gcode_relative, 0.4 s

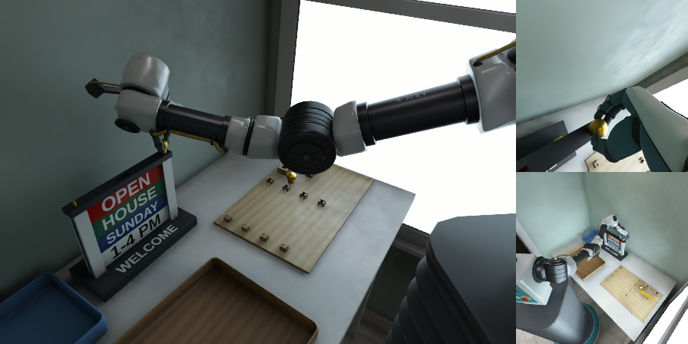R 572 -523 258, -1 0 -100, -5 -100 0, 21, tips 14 28 123, 24 65 125, 5 64 124, -10 42 56, -22 42 51. Base. Camera 438 218 698, -11 -81 -58, -99 11 3

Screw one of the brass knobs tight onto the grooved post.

G91 G1 X0.3 Y-0.5 Z-0.8 A0.2 B-0.1 C28.0 S29.4
M100 (thumb) -1.8 -14.3 3.4
M100 (index) 1.0 8.5 1.9
M100 (middle) -0.1 8.5 2.0
M100 (ring) 0.3 -1.0 0.1
M100 (little) -0.4 -1.0 0.0
